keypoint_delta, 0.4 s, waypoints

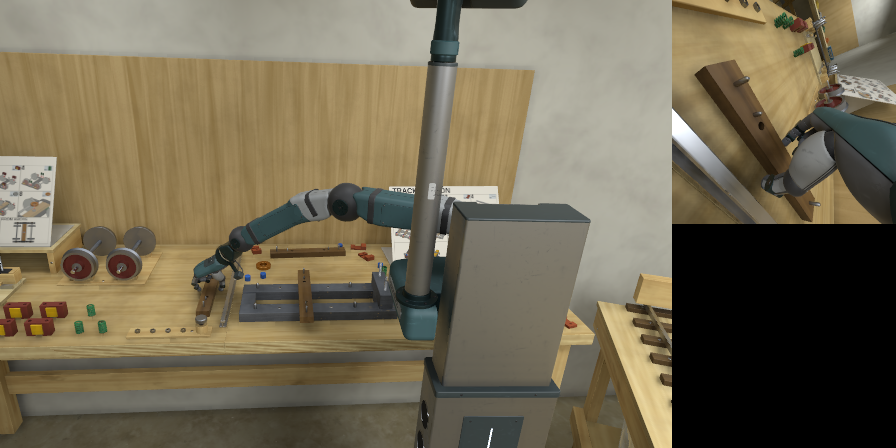R -368 762 1334, -3 92 39, -100 0 -9, 33, tips 15 13 124, 15 80 125, 6 43 74. Base. Camera 781, 1 37 93, 100 -4 0

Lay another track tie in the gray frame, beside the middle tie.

R500500500492501499507501501t500505500i500495500m500500499 B500500500
